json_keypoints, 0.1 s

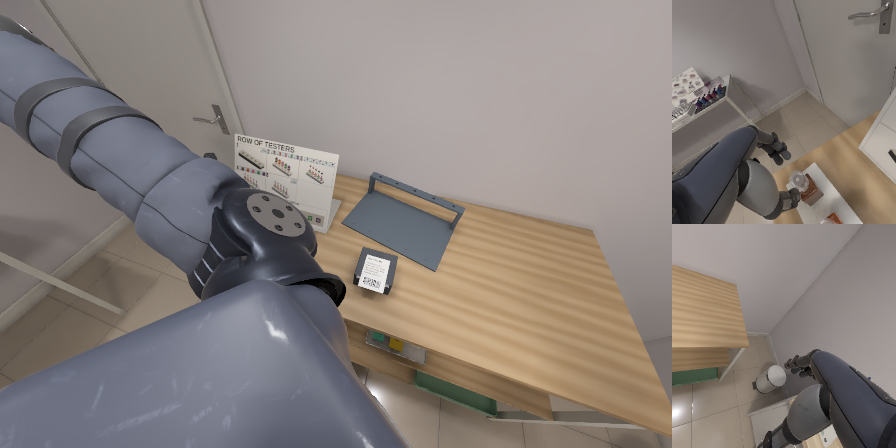R 352 -436 526, 0 0 -100, 100 0 0, 96, tips 15 -12 123, 21 106 124, 4 106 125, -13 107 122, -28 104 102. L -73 727 179, 12 14 -98, 66 -75 -3, 39, tips 14 -20 124, 24 -74 125, 7 -74 126, -10 -42 59, -22 -40 54. Base. Head 63 51. Camera 85 69 724, 29 56 -77, 89 -46 0
{"right": {"points": [351.8, -436.1, 645.7, 293.8, -436.2, 525.7, 409.8, -436.1, 525.7], "thumb": [14.9, -12.0, 123.1], "index": [21.1, 105.7, 124.2], "middle": [3.9, 106.3, 125.3], "ring": [-12.6, 106.7, 121.6], "little": [-28.2, 104.4, 102.2]}, "left": {"points": [-86.8, 709.8, 296.7, -53.6, 704.7, 177.8, -92.4, 748.9, 179.7], "thumb": [14.5, -20.1, 124.4], "index": [23.6, -73.7, 125.1], "middle": [6.9, -74.2, 125.7], "ring": [-10.4, -41.6, 59.1], "little": [-22.0, -40.5, 53.7]}, "base": [0.0, 0.0, 0.000], "head": [1.094, 0.886]}

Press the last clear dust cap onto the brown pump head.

{"right": {"points": [351.5, -437.2, 645.4, 293.5, -437.1, 525.4, 409.5, -437.1, 525.4]}, "left": {"points": [-78.8, 681.0, 326.8, -44.9, 675.2, 208.0, -84.6, 720.5, 209.7], "thumb": [14.6, -18.9, 124.4], "index": [23.6, -74.5, 125.1], "middle": [6.8, -74.3, 125.7], "ring": [-10.4, -41.0, 62.9], "little": [-21.3, -39.4, 56.4]}, "base": [0.1, 0.2, 0.000], "head": [1.092, 0.885]}
